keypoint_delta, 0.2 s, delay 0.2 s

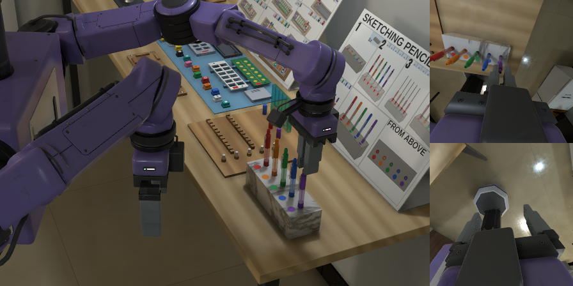R -80 707 866, 0 100 0, -2 0 -100, 94. L 192 794 1105, 0 100 -1, 39 0 -92, 14. Base. Camera 953, 1 56 83, 100 -2 0

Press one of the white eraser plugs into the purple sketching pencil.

R500500500 L504488520499499499501499500 B500500500
